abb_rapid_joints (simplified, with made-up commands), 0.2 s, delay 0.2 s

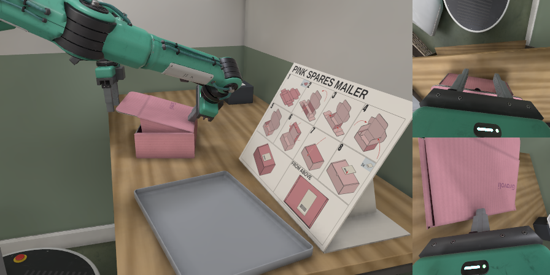R joints 64 -4 -88 33 117 -78 14, 610 111 91, -47 51 -72, -5 80 60, 0. L joints 44 41 -80 128 48 -93 85, 367 131 123, 4 0 -100, -4 100 0, 60. Torso joints 787. Base. Camera 697 -945 436, -4 93 -36, 100 4 0
T_ROB_R: MoveAbsJ [63.7,-4.1,-87.7,32.8,116.9,-78.3,14.4], v10, fine, tool0;
T_ROB_R: g_MoveTo 0.0;
T_ROB_L: MoveAbsJ [44.3,40.7,-80.3,127.5,47.7,-93.0,84.8], v10, fine, tool0;
T_ROB_L: g_MoveTo 59.9;
Set_torso [787.4];
Set_base [0.0,0.0,0.0];

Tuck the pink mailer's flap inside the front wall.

T_ROB_R: MoveAbsJ [63.4,-4.4,-88.1,32.1,116.5,-77.8,14.2], v30, fine, tool0;
T_ROB_L: MoveAbsJ [44.7,40.8,-79.8,128.0,48.5,-93.5,84.8], v10, fine, tool0;
